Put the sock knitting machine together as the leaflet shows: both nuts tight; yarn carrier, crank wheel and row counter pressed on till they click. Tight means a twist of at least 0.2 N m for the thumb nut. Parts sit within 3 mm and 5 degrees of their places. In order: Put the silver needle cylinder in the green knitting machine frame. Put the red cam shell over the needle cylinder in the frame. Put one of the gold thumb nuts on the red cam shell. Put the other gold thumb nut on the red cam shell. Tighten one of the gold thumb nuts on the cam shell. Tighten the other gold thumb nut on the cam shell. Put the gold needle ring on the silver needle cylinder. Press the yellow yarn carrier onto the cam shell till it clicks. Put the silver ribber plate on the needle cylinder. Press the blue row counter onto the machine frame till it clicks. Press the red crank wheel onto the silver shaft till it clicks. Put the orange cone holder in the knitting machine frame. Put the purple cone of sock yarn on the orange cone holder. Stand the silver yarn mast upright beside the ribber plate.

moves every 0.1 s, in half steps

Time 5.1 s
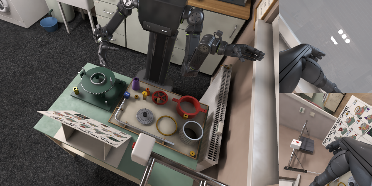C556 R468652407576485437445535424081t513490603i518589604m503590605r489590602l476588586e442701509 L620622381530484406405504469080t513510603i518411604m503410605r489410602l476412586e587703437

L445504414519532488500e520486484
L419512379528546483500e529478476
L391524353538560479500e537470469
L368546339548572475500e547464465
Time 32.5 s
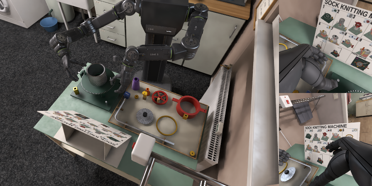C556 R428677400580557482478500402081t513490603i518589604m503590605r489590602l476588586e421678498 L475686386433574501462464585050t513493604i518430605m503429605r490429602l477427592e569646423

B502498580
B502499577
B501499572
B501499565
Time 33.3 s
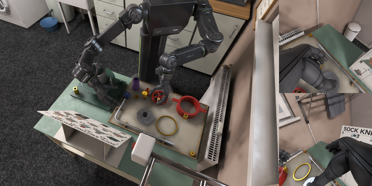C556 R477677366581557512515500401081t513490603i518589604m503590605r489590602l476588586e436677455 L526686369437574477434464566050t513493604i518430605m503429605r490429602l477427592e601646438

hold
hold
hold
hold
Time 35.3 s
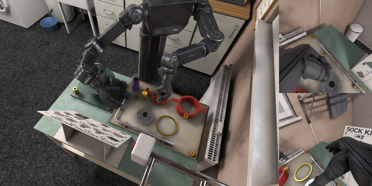C556 R479677365581557513516500401081t513490603i518589604m503590605r489590602l476588586e437678453 L527686369437574476433464565000t523458570i514453606m505463565r491466561l480467558e602646438

Lt497504499i500502499m500500497r500500494l501501494
Rt501500500i500501500 Lt497503499i501506498l501500496
Rt520513502i501508497m500504499r500501500 Li500504499l500500497
Rt544538495i502516491m500514497r499508497l499502499 Lt499501499i500501500
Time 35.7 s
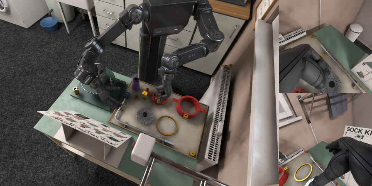C556 R479677365581557513516500401081t518492604i518590604m503590605r489590602l476588586e437678453 L527686369437574476433464565000t518463568i515461604m505463562r492466555l482467551e602646438

Rt548562479i504529480m500527490r498517492l496504497 Lt499500500
Rt524574464i504526479m500528487r496526484l493510492
Rt495562464i503516486m500523485l491515485
Rt483537478l494512489
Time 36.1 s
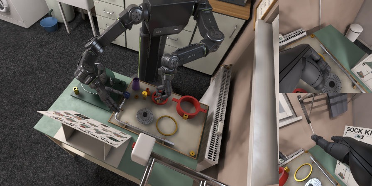C556 R479677365581557513516500401038t563570573i522618584m503623592r486615588l470596580e437677453 L527686369437574476433464565000t517463568i514460605m505463562r491466555l481468550e602646438

Rt487516491i500500499m500504496r499506494l497504496
Rt496501501i496487512m500489508r500501499l499502498
Rt495488508i492461523m500456518r501474514l501489508
Rt488475510i492436521m501422498r504432510l506457513
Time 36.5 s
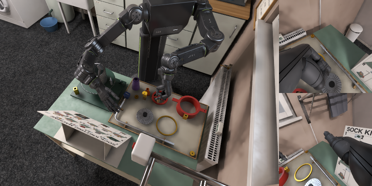C556 R479677365581557513516500401020t551583566i520612590m503619594r485619585l467601574e437678453 L527686369437574476433464565000t517463568i514460605m505463562r491466555l481468550e602646438

Rt478466505i496438509m502426471r506420476l512435493
Rt474465495i500462500m502457459r505445459l512446467
Rt481475494r503481464l511477463
Rt489487497i500496499l505496482
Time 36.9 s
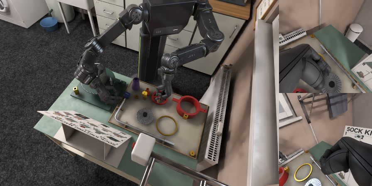C556 R479677365581557513516500401000t523542570i514546606m505537566r492534561l481533557e437678453 L527686369437574476433464565000t517463568i514460605m505463562r491466555l481468550e602646438

Rt495496498m500500497r500500494l501500495
R511500503499500501500t498498499i500496499l500500498 L508500503499502499500
R541506503493500504500m500500499 L535504503497510494500
R575514507486500508500 L562510503495518488500
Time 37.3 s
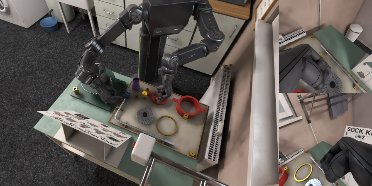C556 R481678365581558512516499401000t518538568i514542605m505537563r492534555l481532551e437678453 L529686369438575477434465566000t517463568i514460605m505463562r491466555l481468550e603646439

R608526514478498515500l500500499 L583516502491528484500
R625534523471498519500i500499500 L592522502489534480500
R632542534467498523500 L593526504488538478500e580500519
R630546541465498524500 L590526504487540477500
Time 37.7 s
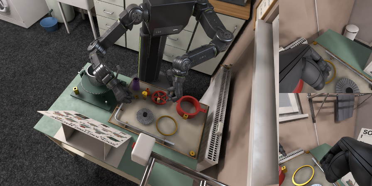C556 R500684367574567504517486402000t518537568i514540605m505537563r492534555l481532550e439684455 L544690369443580483444477579000t517463568i514460605m505463562r491466555l481468550e617647441

R628548545464498525500 L589526502487540477500
R627548549465498524500 L589528502485540475500
R627550552466498526500 L589530502485540475500
R625552556468498527500 L589532502487540477500e558504528
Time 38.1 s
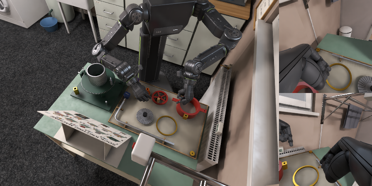C556 R522693375563577490522470407000t518537568i514540605m505537563r492534555l481532550e445692457 L559695369451587489462491592000t517463568i514460605m505463562r491466555l481468550e630648446

R622554559468498530500 L589534502485540478500e558502531
R619554561469498528500 L589534502485540478500e554502532
R616556564470498530500 L588534504482540478500e551500532
R615556568472498529500 L588534504482540478500e547504533
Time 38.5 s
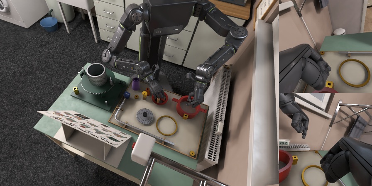C556 R542703384549584476529458414000t518537568i514540605m505537563r492534555l481532550e459704459 L575702369461592491485503599000t517463568i514460605m505463562r491466555l481468550e640648451

R609560571475498529500 L588538504482540478500e541504530
R600560571476500527500 L588540504484540480500e536504527
R588560566481500523500 L589546505484538480500e532502525
R570560558487500518500 L588546504484536480500
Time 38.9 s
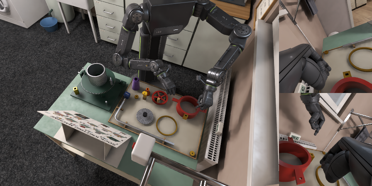C556 R559714395535586464537452421000t518537568i514540605m505537563r492534555l481532550e475714467 L590709370471595490510514599000t517463568i514460605m505463562r491466555l481468550e647648456

R549556544 L582550503484532482500
R528552531497500506500 L571554503486526485500
R513534518 L551558502492518491500
L532554503
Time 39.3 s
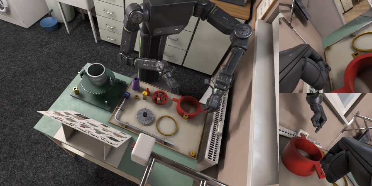C556 R566722401531587461540451422000t518537568i514540605m505537563r492534555l481532550e481717474 L602717370477596487526520594000t517463568i514460605m505463562r491466555l481468550e649651459

L515536502
hold
hold
hold
hold
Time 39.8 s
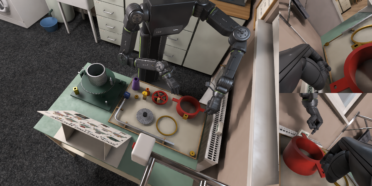C556 R566723401531587461540451422000t518537568i514540605m505537563r492534555l481532550e481717474 L606723370478597486529520594000t517463568i514460605m505463562r491466555l481468550e649655459

hold
hold
R497498503 L494496503
hold
hold
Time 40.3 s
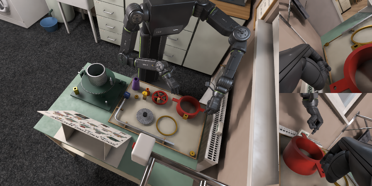C556 R566723402531587461540451422000t518537568i514540605m505537563r492534555l481532550e481717474 L605723370478597486529520594000t517463568i514460605m505463562r491466555l481468550e649654459

hold
hold
R501512501 L499512501
R504526502 L500526500
R503538500 L501536501
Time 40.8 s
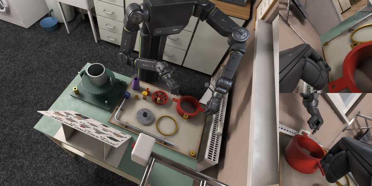C556 R567726402531587461540451422000t518537568i514540605m505537563r492534555l481532550e481717475 L605726369478597487529520594000t517463568i514460605m505463562r491466555l481468550e649656459

R500538497 L501538504
R496532496 L502532509
R496522496 L501524510
R495512491 L504512513
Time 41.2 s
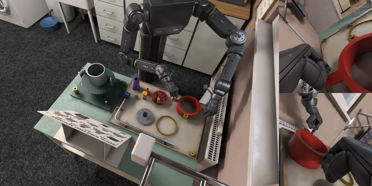C556 R566731401531587461540451422000t518537568i514540605m505537563r492534555l481532550e481718476 L606731370478597486529520594000t517463568i514460605m505463562r491466555l481468550e648660459

R493504487 L504504516e504488502
R489500483501498499500 L506500519499500501500e511488509
R487498480503498497500 L508498520e514490512
R483498472504500496500 L510498526497500503500e522504524
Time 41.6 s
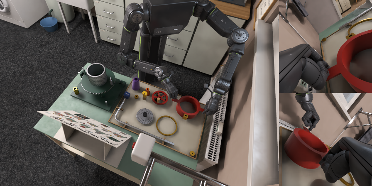C556 R565731398532587462540452422000t518537568i515536603m505537563r492534555l481532550e480717474 L607732373477596486529521593000t517463568i514459605m505463562r491466555l481468550e649658461

R480498464507500496500 L512498530494500503500e527512532
R479500454509500495500i499506502 L513498540493498504500i500502499
R481498450509500495500 L512500546493498504500
R485498448509500495500i499508503 L511500550494500505500i501505499
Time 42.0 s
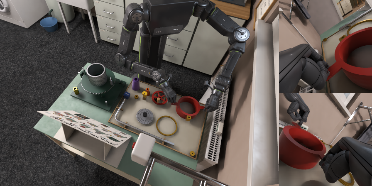C556 R563732392534588466539454420000t518537568i515535602m505537563r492534555l481532550e477715468 L609731378475595482528525593000t517463568i514457605m505463562r491466555l481468550e655661467

R489496450509500498500i498509503 L507500548494500505500i501504499
R495498453509502498500i498509503 L502500547494500505500
R497498459509502498500i498510503 L498500542i501506498
R500498465 L496500537494500503500
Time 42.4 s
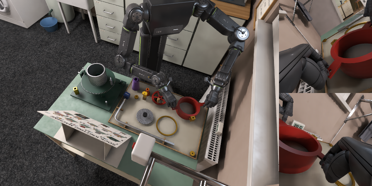C556 R562732383536589471537458417000t518537568i515537603m505537563r492534555l481532550e477712461 L610731386473594479527529592000t517463568i514456606m505463562r491466555l481468550e659665476

R500496470506500497500i498509503 L496500531i501507498
R501496480i498511503 L496500522497500503500
Ri498511503 L498498513499500501500i501508497
Ri499508502
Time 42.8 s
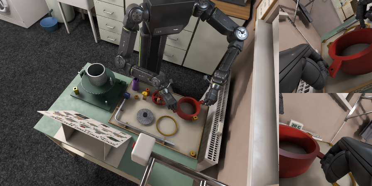C556 R562732380537589473537460416000t518537568i514541604m505537563r492534555l481532550e478711458 L610731389472593477526531591000t517463568i515460604m505463562r491466555l481468550e661668480

Ri498511503
Ri499505502
Ri499503501 Li500504499
Ri500501500 L497500503i500501500
Ri500499500 Li500503499
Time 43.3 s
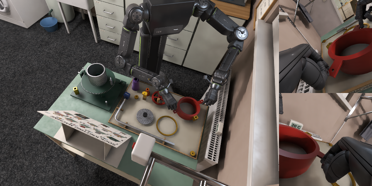C556 R562732380537589473537459416000t518537568i514543605m505537563r492534555l481532550e478711458 L610732389472593477527531591000t517463568i515462604m505463562r491466555l481468550e661669481

Ri500499500e481484474 Li500502499
Ri500498499e465468453
Ri501497499e453452437
Re456446435
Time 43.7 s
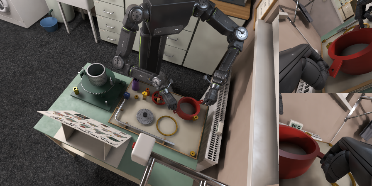C556 R562731380537589473537459417000t518537568i514541604m505537563r492534555l481532550e473707452 L610732389472593477527531591000t517463568i515462604m505463562r491466555l481468550e661669481

Ri500500501e462440435 Li500503499
Ri499500500e474450448 Li500502499
Li500501499
Ri500499500
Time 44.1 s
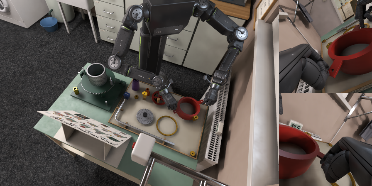C556 R562732380537589473537459417000t518537568i514540604m505537563r492534555l481532550e468699443 L610732389472593477527531591000t517463568i515462604m505463562r491466555l481468550e661669481

hold
hold
R500498492501500499500 L495498513499500501500i500501499
R504498480504500499500 L492498524496500501500i500500499
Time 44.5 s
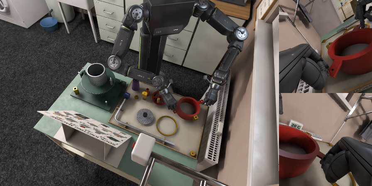C556 R562732380537589473537460416000t518537568i514540605m505537563r492534555l481532550e468698443 L610732389472593477526531591000t517464568i515462604m505463562r491466555l481468550e661669481

R510498469507500499500 L486498538494500503500
R516498461509500498500 L480500549493500504500i500500499
R522498453511500498500 L472500555490500504500
R527498450511500498500 L465500557488498505500i500500499
